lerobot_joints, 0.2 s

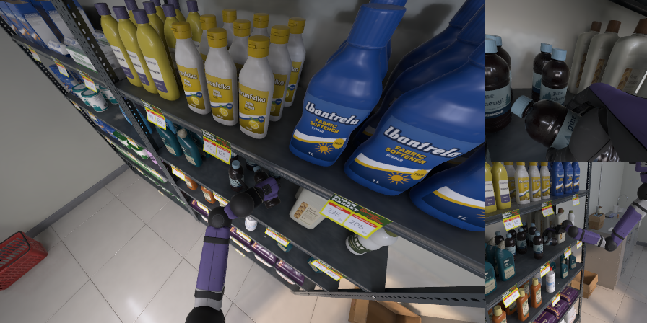R joints -28 22 94 52 -53 12, 621 164 1251, 44 30 -85, 79 -58 20, 60, tips 16 9 123, 21 84 123, 4 84 123, -12 84 119, -27 85 105. Torso joints 586. Base. Head 33 51. Camera 263 42 1864, 52 35 -78, 55 -83 0
{"j1.pos": -27.6, "j2.pos": 22.2, "j3.pos": 93.7, "j4.pos": 52.4, "j5.pos": -52.9, "j6.pos": 11.6, "grip.pos": 64, "thumb_x.pos": 15.8, "thumb_y.pos": 9.5, "thumb_z.pos": 122.6, "index_x.pos": 21.1, "index_y.pos": 84.1, "index_z.pos": 123.1, "middle_x.pos": 3.8, "middle_y.pos": 84.4, "middle_z.pos": 123.3, "ring_x.pos": -12.3, "ring_y.pos": 84.4, "ring_z.pos": 119.3, "little_x.pos": -27.5, "little_y.pos": 84.9, "little_z.pos": 105.4, "t1.pos": 586.3, "forward.pos": 0.0, "left.pos": 0.0, "turn_left.pos": 0.0, "pan.pos": 33.4, "tilt.pos": 51.2}

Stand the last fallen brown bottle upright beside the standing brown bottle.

{"j1.pos": -27.1, "j2.pos": 17.4, "j3.pos": 97.8, "j4.pos": 43.1, "j5.pos": -48.4, "j6.pos": 26.2, "grip.pos": 48, "thumb_x.pos": 15.9, "thumb_y.pos": 42.4, "thumb_z.pos": 114.6, "index_x.pos": 20.2, "index_y.pos": 64.8, "index_z.pos": 121.9, "middle_x.pos": 4.2, "middle_y.pos": 73.2, "middle_z.pos": 121.6, "ring_x.pos": -12.6, "ring_y.pos": 80.1, "ring_z.pos": 118.9, "little_x.pos": -28.6, "little_y.pos": 88.6, "little_z.pos": 104.4, "t1.pos": 586.5, "forward.pos": 0.0, "left.pos": 0.0, "turn_left.pos": 0.0, "pan.pos": 33.4, "tilt.pos": 51.2}
